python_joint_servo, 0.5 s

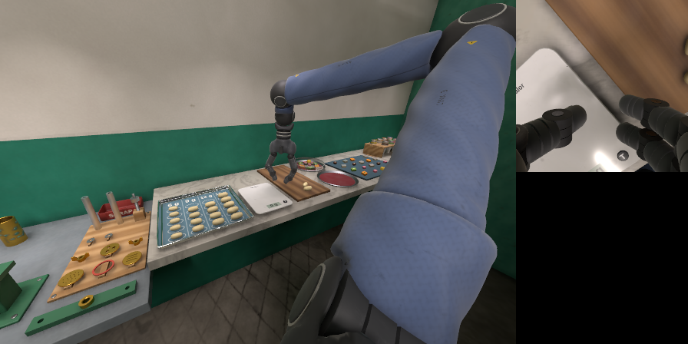R joints 20 132 -25 114 -72 36 -94, 413 -730 87, 1 1 -100, -95 -30 -1, 30, tips 0 -27 177, 15 26 179, -15 26 178. Torso joints 374. Base. Head -56 22. Camera 103 -84 407, 52 -77 -38, -83 -56 0
arm.servo_j([0.347, 2.303, -0.434, 1.986, -1.258, 0.623, -1.645])
arm.gripper.move(0.030)
arm.move_thumb(0.000, -0.027, 0.177)
arm.move_index(0.015, 0.026, 0.179)
arm.move_middle(-0.015, 0.026, 0.178)
torso.move(0.374)
base.move(0.000, 0.000, 0.000)
head.move(-0.980, 0.388)

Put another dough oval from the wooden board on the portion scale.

arm.servo_j([0.410, 2.348, -0.666, 1.876, -1.215, 0.625, -2.110])
arm.gripper.move(0.031)
arm.move_index(0.015, 0.026, 0.178)
